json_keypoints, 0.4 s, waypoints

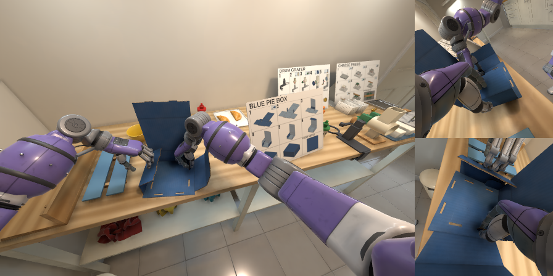R 526 -37 25, -15 -27 -95, 45 84 -30, 9, tips 16 43 123, 20 56 123, 4 79 125, -11 85 122. L 515 145 90, -3 -11 -99, 1 99 -11, 41, tips 15 -18 124, 21 -73 125, 4 -75 125, -12 -76 121. Base. Camera 149 -20 507, 73 -18 -66, -24 -97 0
{"right": {"points": [543.7, -5.2, 139.8, 519.6, -49.3, 29.9, 532.9, -24.8, 21.0], "thumb": [15.8, 43.3, 122.9], "index": [20.0, 55.6, 123.0], "middle": [4.2, 79.3, 124.6], "ring": [-11.1, 84.8, 121.7]}, "left": {"points": [518.1, 157.8, 208.9, 515.2, 174.7, 86.3, 514.8, 114.3, 93.0], "thumb": [14.9, -18.3, 124.0], "index": [20.8, -73.1, 125.0], "middle": [4.2, -75.1, 125.4], "ring": [-12.4, -75.6, 121.3]}, "base": [0.0, 0.0, 0.000]}

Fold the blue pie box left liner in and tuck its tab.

{"right": {"points": [544.0, -6.8, 133.0, 520.5, -48.4, 22.5, 529.5, -31.8, 16.1], "thumb": [21.0, 62.4, 113.9], "index": [19.8, 40.5, 116.2], "middle": [4.2, 85.5, 125.8], "ring": [-13.0, 82.6, 121.7]}, "left": {"points": [520.8, 157.8, 191.5, 523.4, 172.5, 68.4, 514.8, 111.1, 76.8], "thumb": [14.9, -18.2, 124.0], "index": [20.9, -77.6, 124.9], "middle": [4.3, -74.9, 125.8], "ring": [-12.4, -75.8, 121.3]}}
